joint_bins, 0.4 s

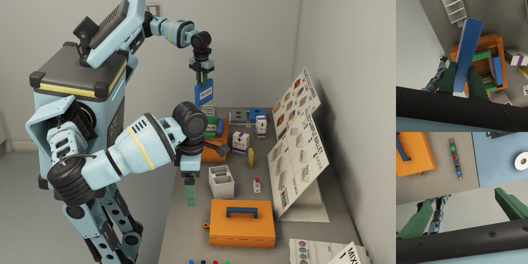R joints 120 70 -89 98 -80 108 -151, 410 -441 359, 1 0 -100, 0 -100 0, 110. L joints -25 112 35 110 106 -83 88, 385 419 276, 0 1 -100, 82 -57 0, 22. Torso joints 510. Base. Camera 491 -1278 1036, -6 85 -51, 100 6 -2

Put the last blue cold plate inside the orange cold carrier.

128 128 128 128 128 128 128 255 115 172 135 147 148 160 240 0 128 128 128 128
